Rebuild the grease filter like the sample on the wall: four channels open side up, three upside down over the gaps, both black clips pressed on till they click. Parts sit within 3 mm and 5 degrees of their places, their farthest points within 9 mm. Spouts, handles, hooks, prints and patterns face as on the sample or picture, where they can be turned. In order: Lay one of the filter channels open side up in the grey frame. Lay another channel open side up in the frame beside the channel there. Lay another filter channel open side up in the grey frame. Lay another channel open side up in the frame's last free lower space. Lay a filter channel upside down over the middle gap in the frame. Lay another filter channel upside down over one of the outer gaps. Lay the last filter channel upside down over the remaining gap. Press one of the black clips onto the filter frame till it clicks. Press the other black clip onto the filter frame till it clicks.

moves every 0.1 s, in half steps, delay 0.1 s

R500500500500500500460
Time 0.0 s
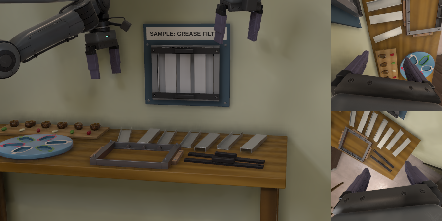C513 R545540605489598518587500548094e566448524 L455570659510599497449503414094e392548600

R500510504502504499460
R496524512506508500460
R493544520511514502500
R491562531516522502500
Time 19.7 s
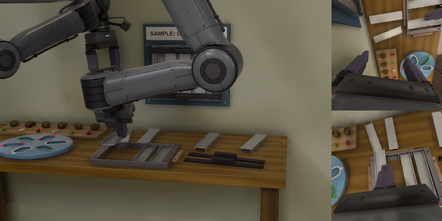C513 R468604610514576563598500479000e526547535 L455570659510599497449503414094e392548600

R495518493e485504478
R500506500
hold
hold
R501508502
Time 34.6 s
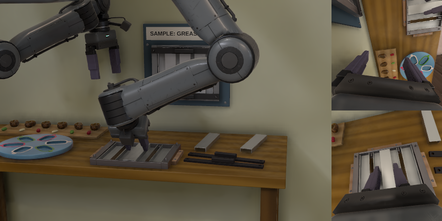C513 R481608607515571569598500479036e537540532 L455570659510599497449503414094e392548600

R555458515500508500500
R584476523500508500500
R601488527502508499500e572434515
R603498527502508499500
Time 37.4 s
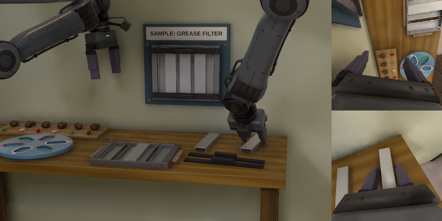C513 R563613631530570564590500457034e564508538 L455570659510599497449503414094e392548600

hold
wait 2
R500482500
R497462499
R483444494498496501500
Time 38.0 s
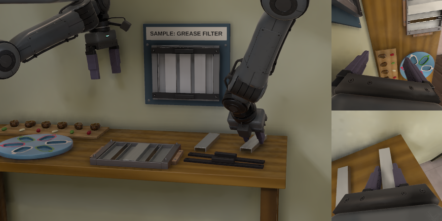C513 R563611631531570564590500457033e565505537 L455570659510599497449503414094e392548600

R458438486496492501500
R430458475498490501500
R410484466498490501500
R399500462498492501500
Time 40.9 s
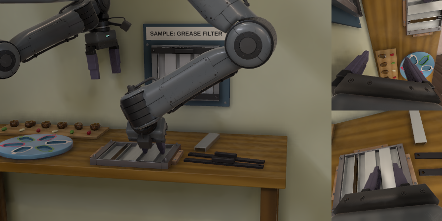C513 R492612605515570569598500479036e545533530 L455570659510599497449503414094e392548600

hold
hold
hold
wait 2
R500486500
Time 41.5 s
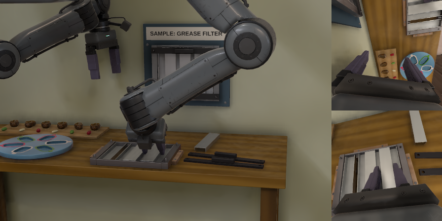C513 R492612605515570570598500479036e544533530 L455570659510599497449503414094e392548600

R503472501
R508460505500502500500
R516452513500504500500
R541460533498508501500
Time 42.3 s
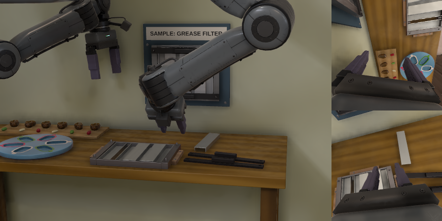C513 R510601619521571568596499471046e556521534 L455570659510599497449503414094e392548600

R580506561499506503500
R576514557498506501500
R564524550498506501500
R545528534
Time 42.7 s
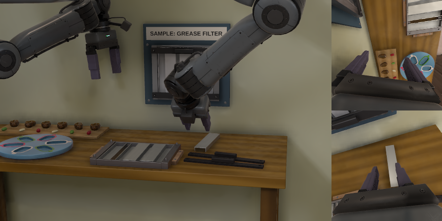C513 R526604631524572566594500467046e560515538 L455570659510599497449503414094e392548600

R526526518e499502515
R511516506
R501506504
hold
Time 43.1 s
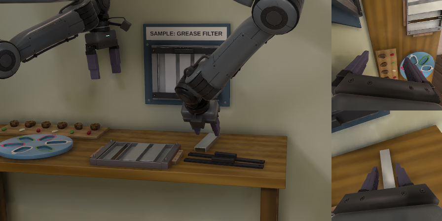C513 R530608634524572566594500466046e560515540 L455570660510599497449503414094e392548600

hold
R500510506
R502520512
R502522512
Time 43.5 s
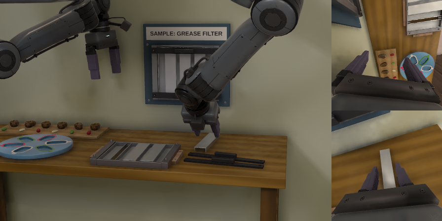C513 R530610635523572566594500466046e559517541 L455570659510599497449503414094e392548600

R503520507500500500485
R501514504
R500508500
R502504499
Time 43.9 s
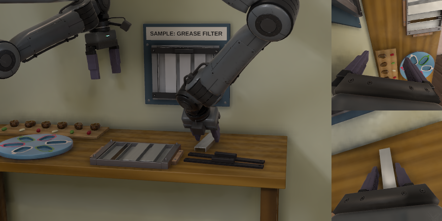C513 R530613637523572566594500466046e558519542 L455570659510599497449503414094e392548600

hold
hold
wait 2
R500482500
R495460498500498500500
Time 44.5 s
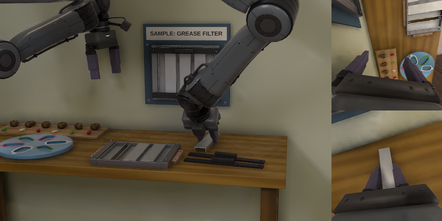C513 R530613636523572566594500466033e558518542 L455570659510599497449503414094e392548600

R479444491498496501500
R456440481498494501500
R428458470498494501500
R409486460496496501500
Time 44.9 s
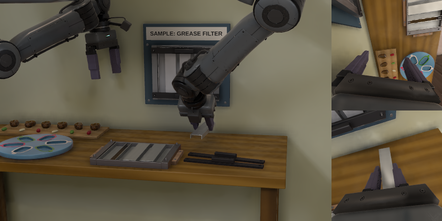C513 R524601633521572566595500470033e561514540 L455570660510599497449503414094e392548600

R400500457496496501500
R399502455498494501500
R399502455498494501500
R400504457497496499500
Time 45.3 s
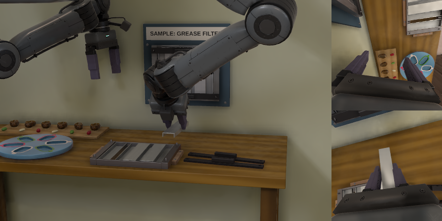C513 R502601624518574565596500473033e552526540 L455570659510599497449503414094e392548600

R400504457497496499500
R402504457498494501500
R409508458498494501500
R417512463497496499500e414558471
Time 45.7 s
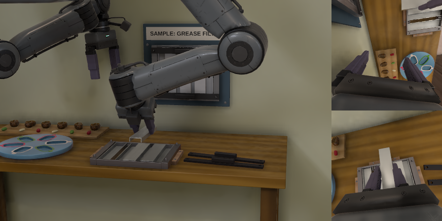C513 R480601614514576564597500478033e536541540 L455570659510599497449503414094e392548600

R441522476e432540458
R471528486e462518463
R494518496500500500500e486504480
R500506500
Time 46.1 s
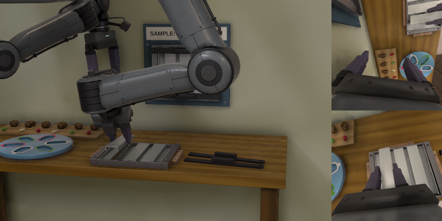C513 R469606609514576563598500479033e525547533 L455570659510599497449503414094e392548600

hold
R500500500
hold
R501506502
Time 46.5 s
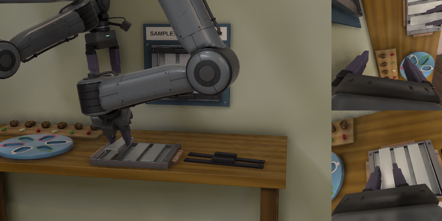C513 R469607609514576563598500479033e526547532 L455570659510599497449503414094e392548600

R500514504
R500520506
R501520504502500499500
R501516502506500500500
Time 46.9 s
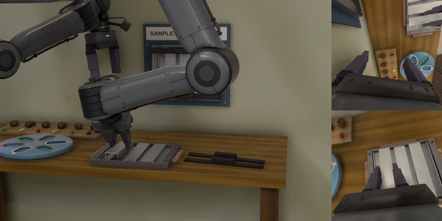C513 R469610610514576564598500479033e525547533 L455570660510599497449503414094e392548600

R499512498510500498503
R499506498510500498500
R499504498
R499502498502500499500
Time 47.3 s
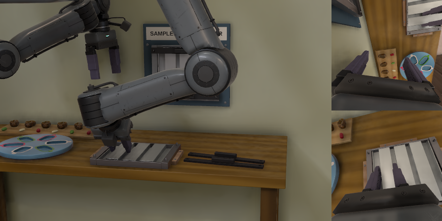C513 R469612610515572568598500479034e525547532 L455570659510599497449503414094e392548600

R500500500
hold
hold
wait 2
R500486500
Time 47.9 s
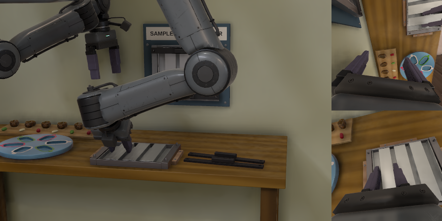C513 R469612610515572568598500479036e524547532 L455570659510599497449503414094e392548600

R502472499
R507458497
R521450492498502501500e504492466
R550460480498506501500e521476438
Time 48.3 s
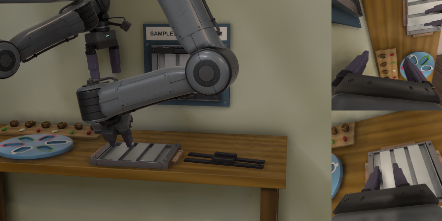C513 R470605610515572568598500478036e526546529 L455570660510599497449503414094e392548600

R578476470500506500537e553454447
R594488466499504498500
R598496466498504501500
R598502464498506501500
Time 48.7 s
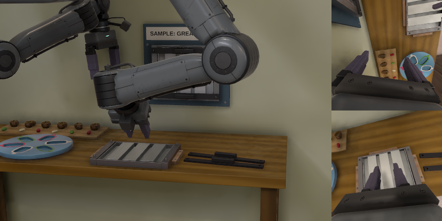C513 R487600603517573566597500475038e541533521 L455570659510599497449503414094e392548600

R597502462
R597502462500504500500
R598502464498506501500
R596502465
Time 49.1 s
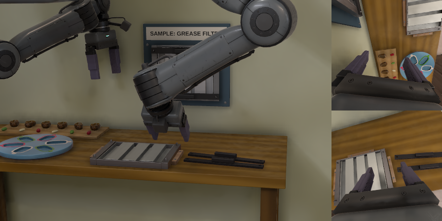C513 R509601595520573565596500471073e557513520 L455570659510599497449503414094e392548600

R596504465498504501500
R590514465498504501500
R578524470500504500500
R554528479
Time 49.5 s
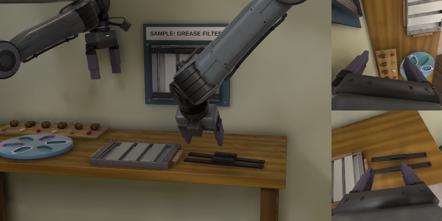C513 R529603587521574564595500468073e565498522 L455570659510599497449503414094e392548600

R532526488
R513516495
hold
hold
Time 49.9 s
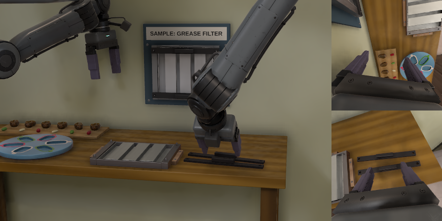C513 R535607585522574564595500468073e565498522 L455570659510599497449503414094e392548600

hold
R500500500
R504506509
R509514524498502501500
R511520528
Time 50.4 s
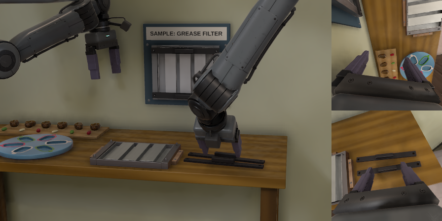C513 R536609587522574563594500467073e565499522 L455570659510599497449503414094e392548600

R507520519
R500518506500500500492
R500512500
R500506500
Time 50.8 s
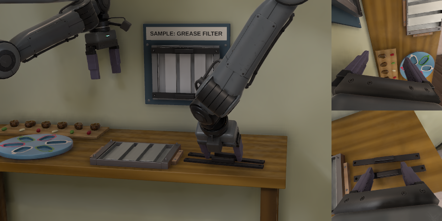C513 R537613590522574563594500467073e564502523 L455570659510599497449503414094e392548600

hold
hold
R499500498500500500492
hold
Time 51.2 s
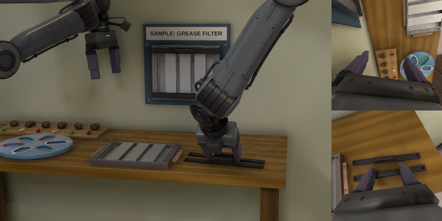C513 R537613590522574563594500467059e563502523 L455570659510599497449503414094e392548600

R500500500500500500492
hold
R500500500500500500492
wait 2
R500482500
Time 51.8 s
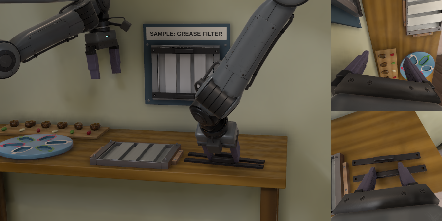C513 R537613590522574563594500467058e563502523 L455570659510599497449503414094e392548600

R498460501500498500500
R489438500500496500500
R474428499500496500500
R441446497500494500500
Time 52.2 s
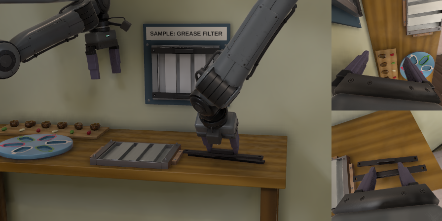C513 R535603590521575563595500469058e567493524 L455570659510599497449503414094e392548600

R410472494500494500500
R392492493502496499500
R393500494502496499500e454596475
R393504494500494500500e444596477
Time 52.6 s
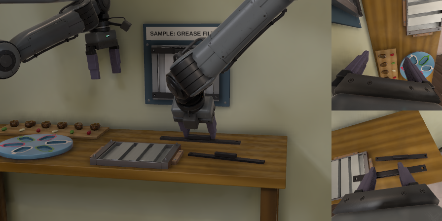C513 R516597588519574564596500472058e560508519 L455570659510599497449503414094e392548600

R393504494500494500500e432594475
R392506493500494500500
R395506494500494500500e410582462
R402510495500496500500e405570453
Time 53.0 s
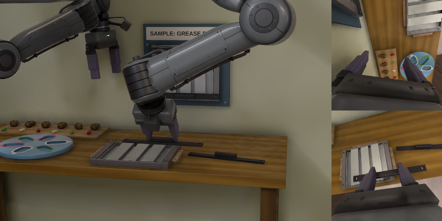C513 R492598587516574565597500477058e543527512 L455570659510599497449503414094e392548600

R412518493500496500500e406552451
R440526495e436530469
R473530497e471516492
R496520500
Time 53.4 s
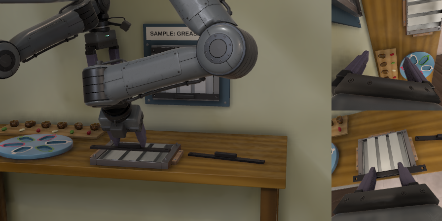C513 R476603586514574565598500479058e528535506 L455570659510599497449503414094e392548600

hold
R500500500
hold
R501500502
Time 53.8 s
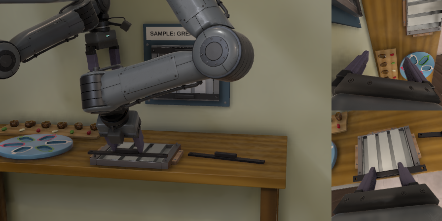C513 R476604586514574565598500479058e528536506 L455570659510599497449503414094e392548600

R502502512
R504504520498500501500
R504504522
R503506518
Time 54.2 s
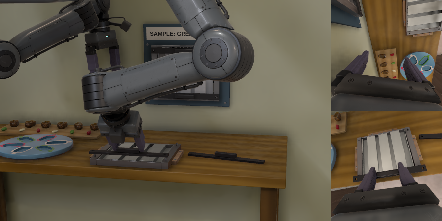C513 R477605590514575565598500479058e529537508 L455570660510599497449503414094e392548600

R501508508
R501510504
R501510502
R500510500
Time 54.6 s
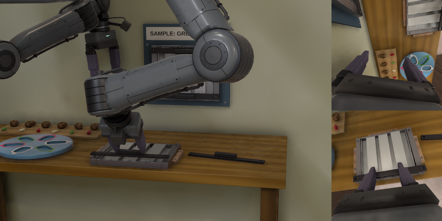C513 R477607591514575565598500479058e529537509 L455570659510599497449503414094e392548600

R500514500
R501516502
R501520502
R501526504
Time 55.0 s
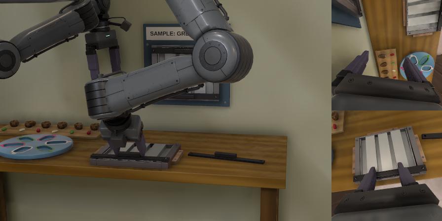C513 R477608591514574565598500479058e528537509 L455570659510599497449503414094e392548600

R501528504
R501526504
R501528504
R501526504
R501516502
R500506500
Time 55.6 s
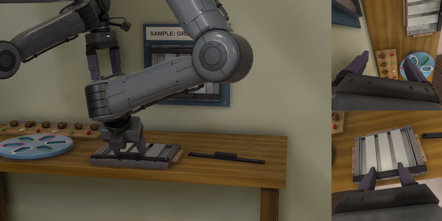C513 R477609591514574566598500478058e528538509 L455571659510599497449503414094e392548600

R500498500
R500494500
R499492498
hold
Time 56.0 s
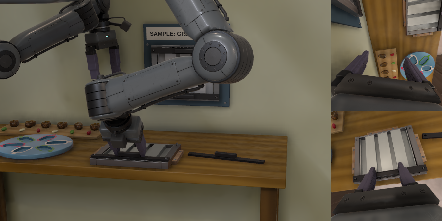C513 R477609591514575564598500479058e528537509 L455570660510599497449503414094e392548600

hold
hold
R500500500502500499515
hold
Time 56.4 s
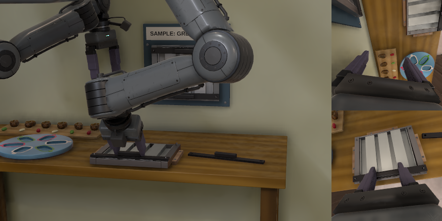C513 R477608591514575564598500478058e528537509 L455570659510599497449503414094e392548600

hold
hold
hold
hold
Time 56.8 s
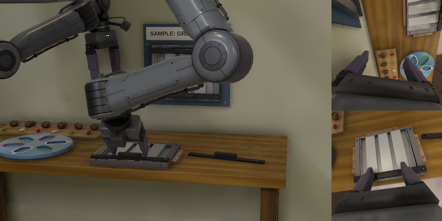C513 R477608591514575565598500478073e528537509 L455570659510599497449503414094e392548600

hold
R500502500
hold
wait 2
R500488500
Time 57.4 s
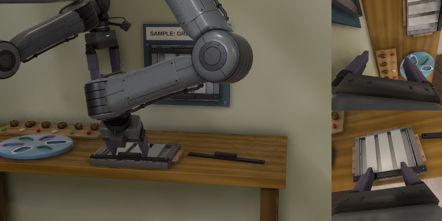C513 R477608591514575565598500478073e528537509 L455570659510599497449503414094e392548600

R503474501
R517464500500502500500
R536462503500506500500
R564474505500508500500
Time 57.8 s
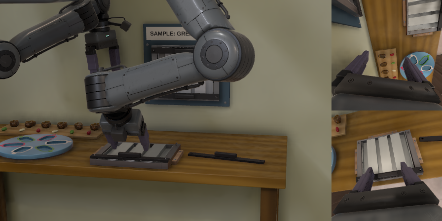C513 R479602591515575565597500477073e531535508 L455570659510599497449503414094e392548600

R588490507500508500500
R602498510502508499500
R604502509502510499500
R602504510500510500500
